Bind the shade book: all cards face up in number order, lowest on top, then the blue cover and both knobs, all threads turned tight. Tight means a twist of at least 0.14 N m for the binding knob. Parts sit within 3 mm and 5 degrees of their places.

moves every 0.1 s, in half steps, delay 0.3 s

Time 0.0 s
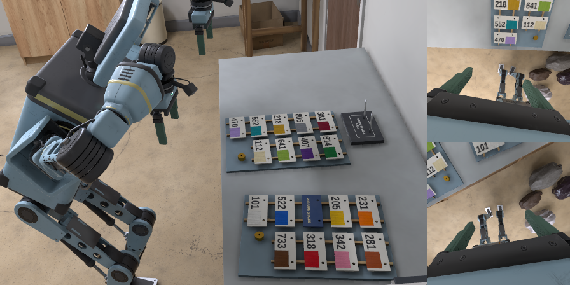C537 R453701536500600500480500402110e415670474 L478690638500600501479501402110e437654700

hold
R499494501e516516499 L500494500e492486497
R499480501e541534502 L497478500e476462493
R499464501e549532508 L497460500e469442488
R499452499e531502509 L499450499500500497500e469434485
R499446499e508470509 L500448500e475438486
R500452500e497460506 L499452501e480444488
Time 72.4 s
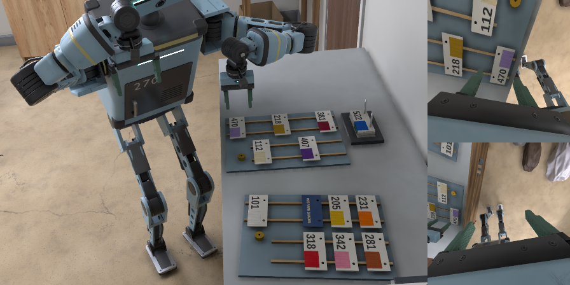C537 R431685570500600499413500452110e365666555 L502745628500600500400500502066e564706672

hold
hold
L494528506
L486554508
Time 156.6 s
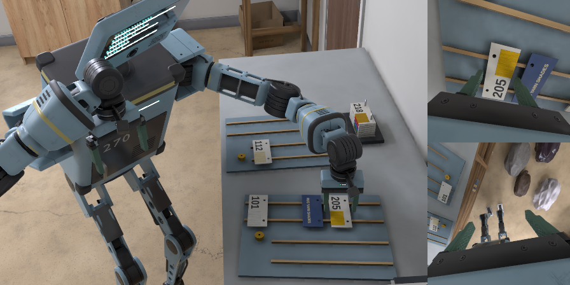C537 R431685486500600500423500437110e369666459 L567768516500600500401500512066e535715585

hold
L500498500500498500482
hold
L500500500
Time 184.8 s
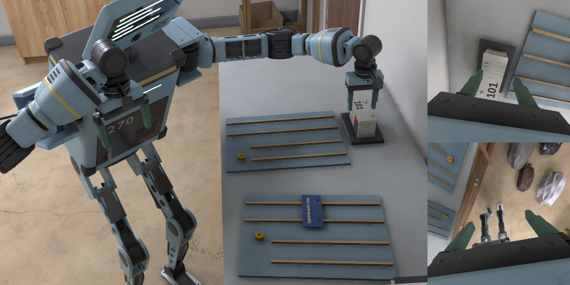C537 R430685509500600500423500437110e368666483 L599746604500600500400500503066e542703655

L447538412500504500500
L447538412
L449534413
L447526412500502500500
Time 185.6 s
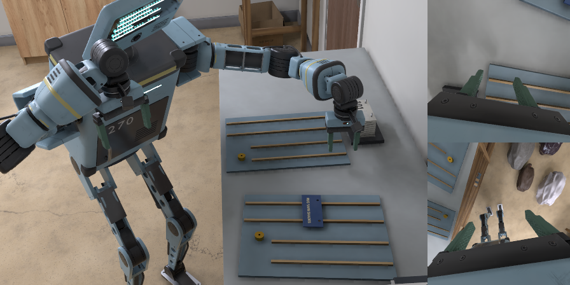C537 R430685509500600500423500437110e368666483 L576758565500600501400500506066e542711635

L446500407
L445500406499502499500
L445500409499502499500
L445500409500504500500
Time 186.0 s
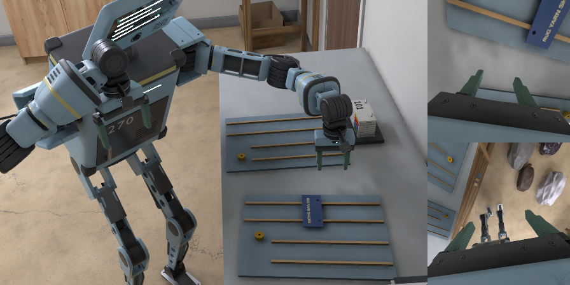C537 R430685509500600500423500437110e368666483 L564759545500600500400500508066e539712619

L447500412
L457500427500502500500
L467500446
L479500464
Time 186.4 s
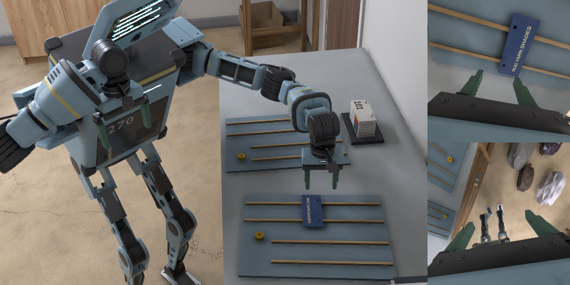C537 R430685509500600500423500437110e368666483 L552759525500600500401500510066e532712601

L489500480
hold
hold
L500500500
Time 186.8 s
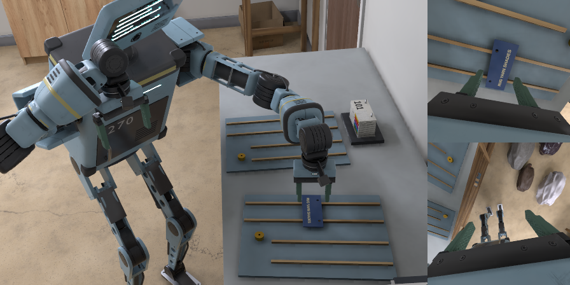C537 R430685509500600500423500437110e368666483 L549758519500600500401500511066e527710592

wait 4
L500520497
L499538496e496508501
L499542499500502500500e497512500
L501532499
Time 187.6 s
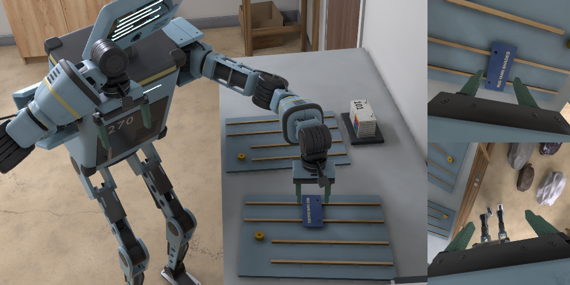C537 R430685509500600500423500437110e368666483 L548760518500600500401500511066e526711592

L500526500
L500518500
L500510500
hold
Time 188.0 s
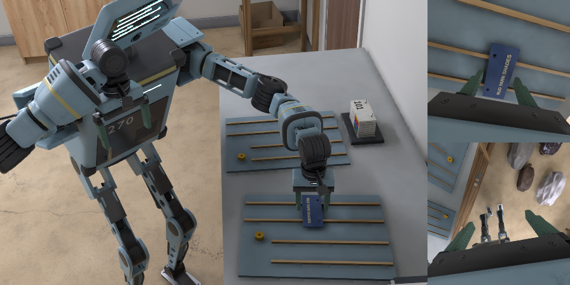C537 R430685509500600500423500437110e368666483 L548767518500600500401500512066e525713592

hold
L500500500500500500482
hold
hold
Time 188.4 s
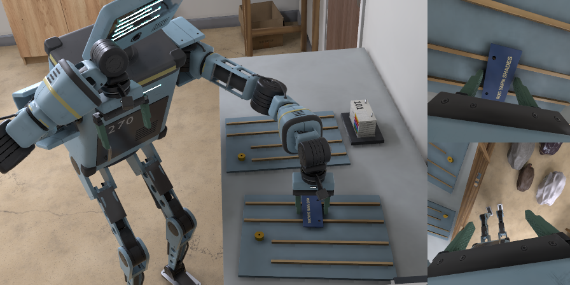C537 R430685509500600500423500437110e368666483 L548769518500600500401500512066e525714592

hold
L500494500
L503468503500498500492
L507442510
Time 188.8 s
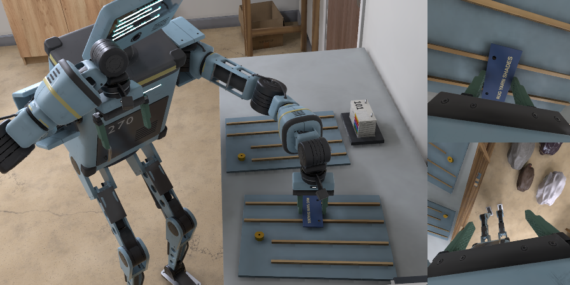C537 R430685509500600500423500437110e368666483 L548769518500600500401500512055e525714592

L524444541500498500500
L539464574500498500500
L550480591
L551482595500496500500e543496590
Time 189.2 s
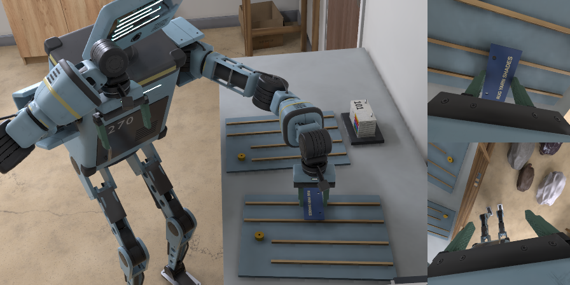C537 R430685509500600500423500437110e368666483 L551759524501600500401501510055e529711596

L551480595e537488590
L550478594501498501500e529490584
L550478594501498501500
L551478593500496500500
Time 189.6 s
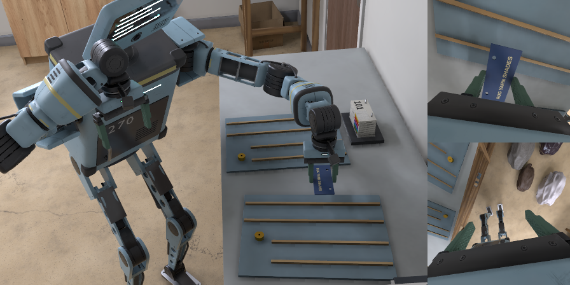C537 R430685509500600500423500437110e368666483 L562754544501600500400501508055e538710615

L551478593
L550480594500498500500
L551480595500498500500
L550484594501496501500
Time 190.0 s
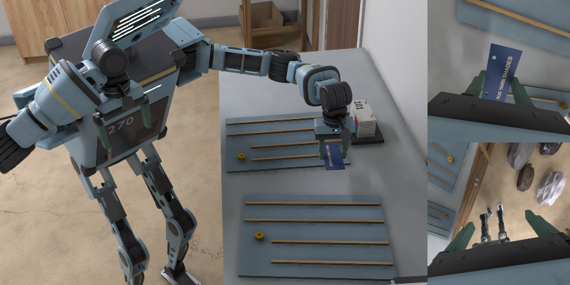C537 R430685509500600500423500437110e368666483 L573750565500600499400501506055e542709632

L551488595
L551492595500498500500e496482562
L551494595500498500500
L553496594
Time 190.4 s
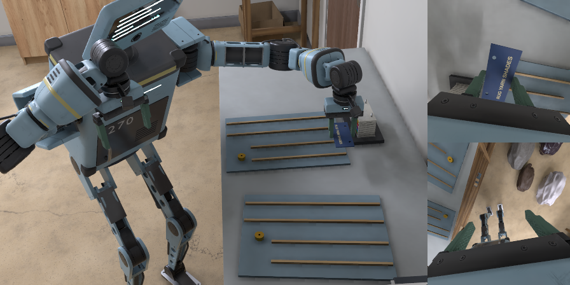C537 R430685509500600500423500437110e368666483 L583747583500600500400500504055e542706647

L553502594500498500500
L550502591501496499500
L542500577
L530500557
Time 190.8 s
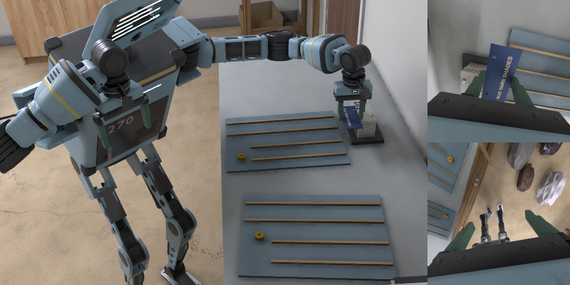C537 R430685509500600500423500437110e368666483 L596746606500600499400500502055e541704658

L518502536500498500500
L510502521
L506500509
hold
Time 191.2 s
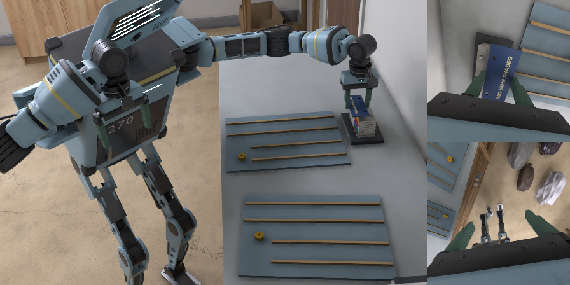C537 R430685509500600500423500437110e368666483 L601746617500600500400500501055e540703662

hold
hold
hold
hold
hold
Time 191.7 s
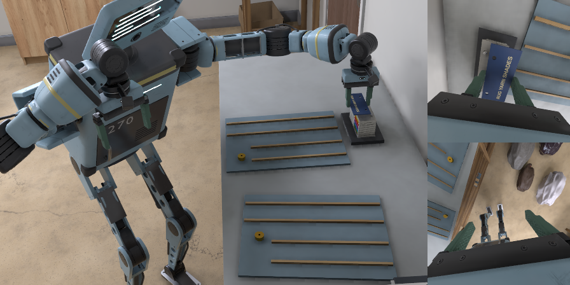C537 R430685509500600500423500437110e368666483 L602746618500600500400500501055e540703662

L513504499
L525506500
L525508500
L518508499
L508510500
L503514500
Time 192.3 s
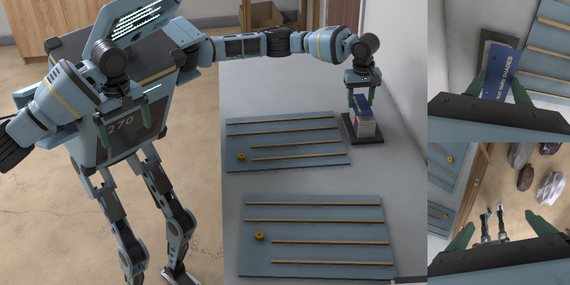C537 R430685509500600500423500437110e368666483 L606747618499600500400499501055e541703658

L500518500
L500518500
L500510500
hold
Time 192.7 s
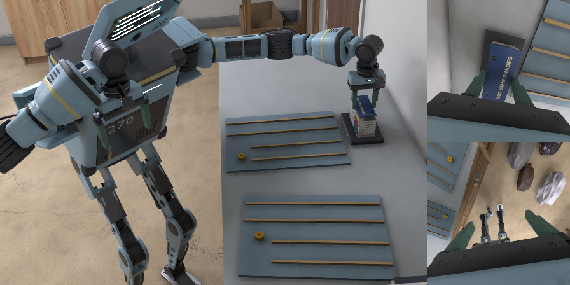C537 R430685509500600500423500437110e368666483 L607750618500600500400500501055e541704657

hold
hold
hold
L500502500500502500511
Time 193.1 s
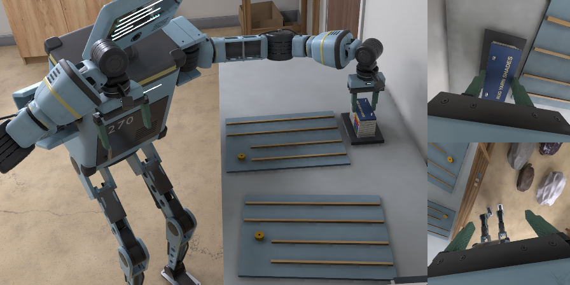C537 R430685509500600500423500437110e368666483 L607752618500600500400500501055e541704657

hold
L500500500500500500500
hold
L497496500
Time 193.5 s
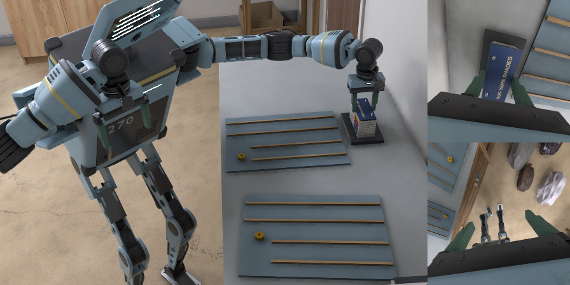C537 R430685509500600500423500437110e368666483 L607752618500600500400500502066e541704657

L486474500
L469456500500496500500
L441466499500480500500
L414488498500464500500
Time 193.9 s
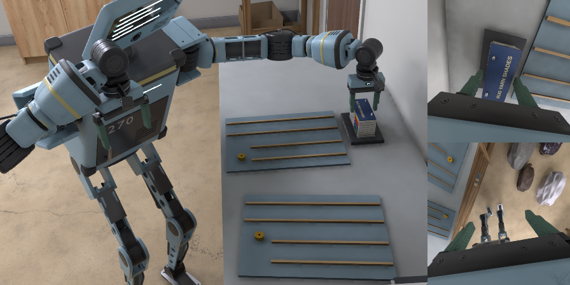C537 R430685509500600500423500437110e368666483 L606750617500600500400500501066e541704659

L400504497499456501500
L394508495499454501500
L395512490499450501500
L397514486499446501500
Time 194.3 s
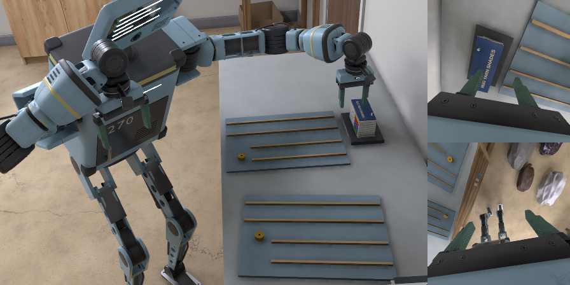C537 R430685509500600500423500437110e368666483 L592745617501600500401501483066e536702673

L397516483500442503500
L397518480500440503500
L396518476499440501500
L397518472499440501500
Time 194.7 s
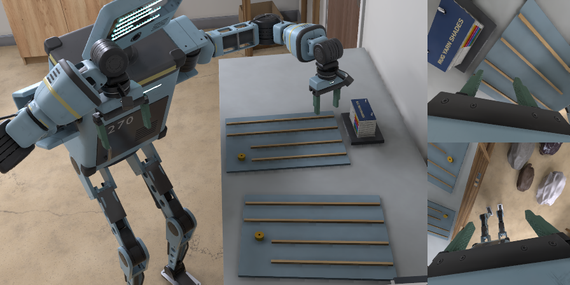C537 R430685509500600500423500437110e368666483 L569748615501600500415501448066e531698683

L399518468499438501500
L400518463499440501500
L401518459499442501500
L404516459499444501500e522518459
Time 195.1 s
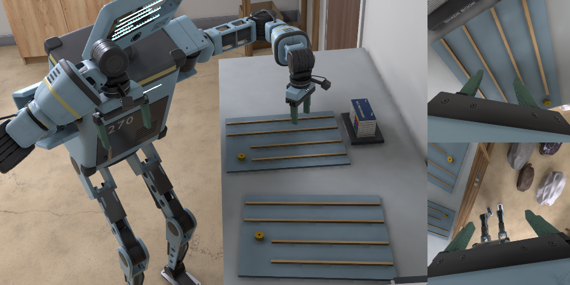C537 R430685509500600500423500437110e368666483 L547752610501600500446501416066e530697685

L406516455500446503500e526526447
L407516451499448501500e528536434
L409520449500454503500
L414516449499460501500
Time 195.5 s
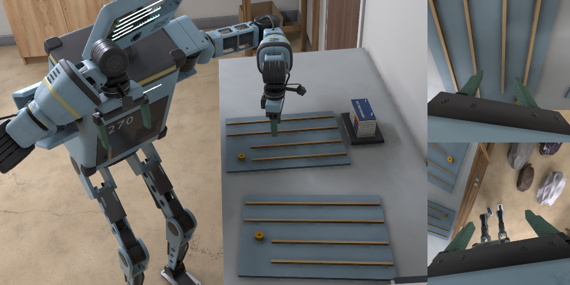C537 R430685509500600500423500437110e368666483 L524756600501600500490500400066e535702676

L427512457499468501500
L447510468500478500500
L466508480500488500500
L480504488
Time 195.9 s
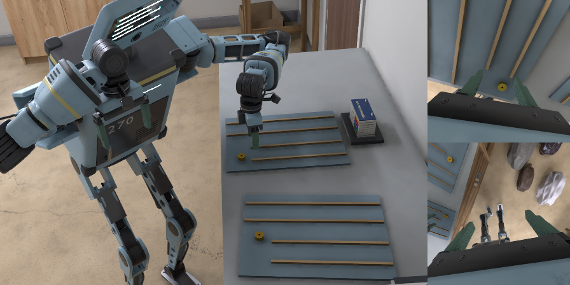C537 R430685509500600500423500437110e368666483 L505759590500600499520499402066e540712659

L490502496501498501500
hold
hold
hold
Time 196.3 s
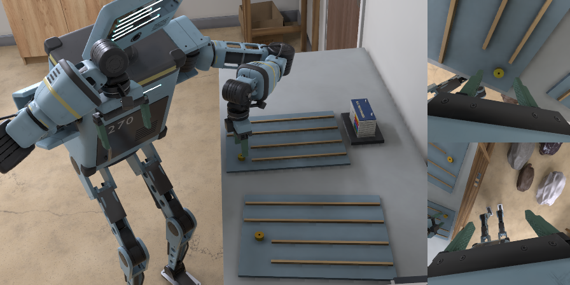C537 R430685509500600500423500437110e368666483 L500760587501600500525500403066e540715652

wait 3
L501514499500486500471
L503528500500472500500
L504536501499474499500
L503534500499482499500
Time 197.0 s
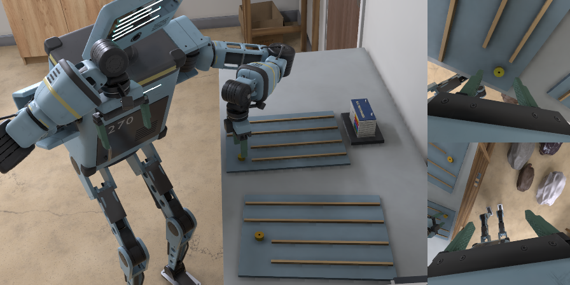C537 R430685509500600500423500437110e368666483 L500761587500600500530500404061e540716652

L500528500499490501500
L499520501
L501510501500498500500
L500504500
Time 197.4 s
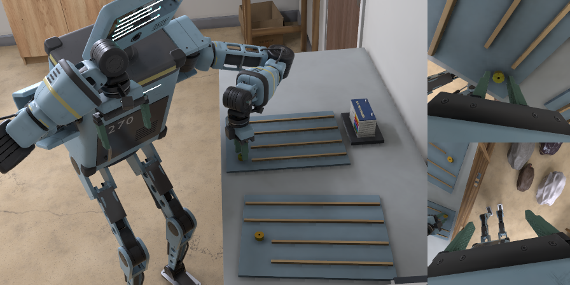C537 R430685509500600500423500437110e368666483 L501768587500600500543500410037e539719654

hold
L500500500
L500500500500502500479
hold
